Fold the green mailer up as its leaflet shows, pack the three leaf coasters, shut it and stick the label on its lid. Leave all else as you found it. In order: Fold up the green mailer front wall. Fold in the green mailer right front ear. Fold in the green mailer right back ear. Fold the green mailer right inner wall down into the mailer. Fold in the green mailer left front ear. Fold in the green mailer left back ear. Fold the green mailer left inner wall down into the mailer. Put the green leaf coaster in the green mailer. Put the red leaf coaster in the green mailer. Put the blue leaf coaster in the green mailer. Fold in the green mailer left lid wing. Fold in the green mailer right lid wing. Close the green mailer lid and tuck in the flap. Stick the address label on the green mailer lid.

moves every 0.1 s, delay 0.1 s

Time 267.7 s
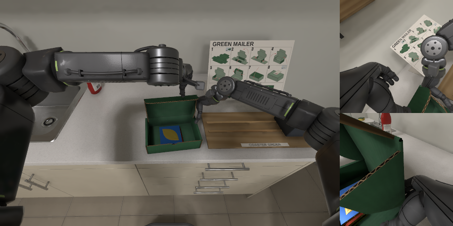C547 R524614349466581452442523578062t514502604i517576605m503576605r489577603l477578591e598564294 L515569345515596524469528409054t512494604i518427605m503427605r489426602l477425592e425535304 E500548

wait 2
L500501500
L500501501
hold
L500501501
hold
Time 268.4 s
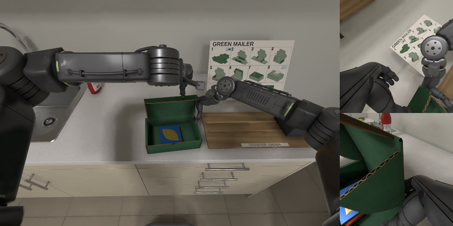C547 R524614349466581451442523578062t514502604i517576605m503576605r489577603l477578591e598564294 L515570345515596524469528409054t512494604i518427605m503427605r489426602l477425592e425535305 E500548

hold
Rt489516499
L500501498
L501508489e500494499
L502518478e502487498
L503523470e505481497
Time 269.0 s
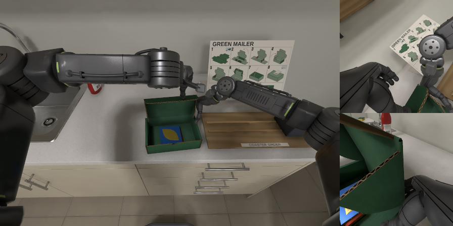C547 R524614349466581451442523578062t514502604i517576605m503576605r489577603l477578591e598564294 L516571343515596524469528409054t512494604i518427605m503427605r489426602l477425592e426535304 E500548

L504525467501500499500t500501500e508479497
L504527466503500499500e513481499
L504530466504500498500e518483500
L503534468505499498500t501501501e524487502
